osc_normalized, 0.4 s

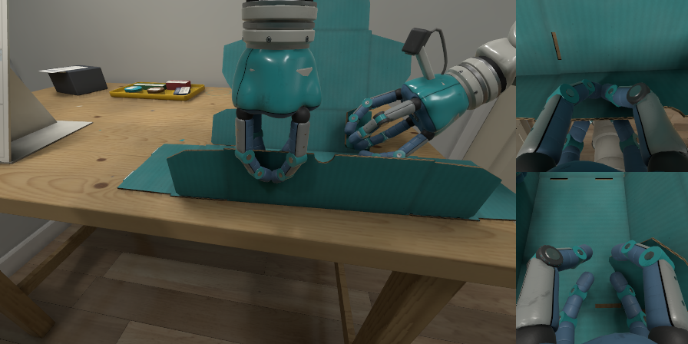R 499 -91 47, -1 79 -61, 72 -41 -55, 30, tips 0 -22 123, 22 0 124, 0 21 123, -21 0 123. L 383 32 54, 0 0 -100, 71 -71 0, 1, tips 0 6 121, 7 0 122, 0 -8 121, -7 0 122. Base. Head 9 33. Camera 164 14 194, 83 13 -55, 16 -99 0

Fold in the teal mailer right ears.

[0.033, -0.491, 0.039, -0.013, 0.011, 0.016, 0.52, 0.000, 0.000, 0.000, -0.018, 0.000, -0.005, 0.000, 0.000, 0.000, 0.000, 0.000, 0.000, 0.000, 0.000, 0.000, 0.000, 0.000, 0.000, 1.00, 0.000, 0.000, 0.000, 0.000, 0.000, 0.000, 0.000, 0.000, 0.000, 0.000, 0.000, 0.000, 0.000, 0.000, 0.000, 0.000, 0.000]
